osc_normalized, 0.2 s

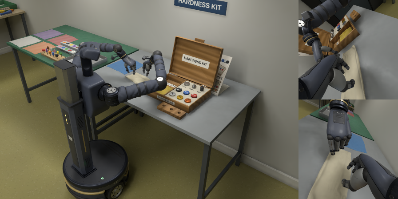R 552 -49 70, -17 6 -98, 31 95 0, 21, tips 15 22 124, 15 72 125, 6 44 74, -10 40 66, -21 39 60. L 480 46 70, 16 3 -99, -23 97 -1, 21, tips 15 -22 124, 15 -73 125, 6 -43 74, -10 -40 66, -22 -39 59. Base. Camera -859 -1468 1123, 60 59 -55, 69 -72 -1

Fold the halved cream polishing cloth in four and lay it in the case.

[-0.004, 0.075, -0.021, -0.007, 0.015, 0.184, 0.56, 0.000, 0.000, 0.000, 0.000, 0.000, 0.000, 0.000, 0.000, 0.000, 0.000, 0.000, 0.000, 0.000, 0.000, 0.000, -0.009, -0.085, -0.021, 0.001, -0.029, -0.184, 0.55, 0.000, 0.000, 0.000, 0.000, 0.000, 0.000, 0.000, 0.000, 0.000, 0.000, 0.000, 0.000, 0.000, 0.000, 0.000, 0.000, 0.000, 0.000]
